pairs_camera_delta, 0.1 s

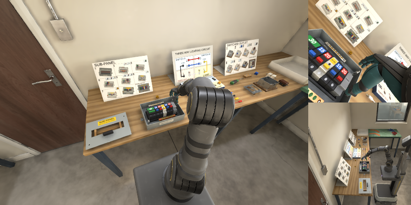R 133 -23 766, -1 68 73, -32 -70 64, 72, tips 12 -3 104, 18 81 105, 4 82 105. Base. Camera 681, 0 -68 -74

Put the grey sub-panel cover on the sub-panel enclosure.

position x=+0 y=+0 z=+1 rotation rx=+0.0 ry=+0.0 rz=+0.0 grip=+1 thumb thumb_x=+0 thumb_y=+0 thumb_z=+0 index index_x=+0 index_y=+0 index_z=+0 middle middle_x=+0 middle_y=+0 middle_z=+0 | base forward=-3 left=+17 turn_left=+0.0
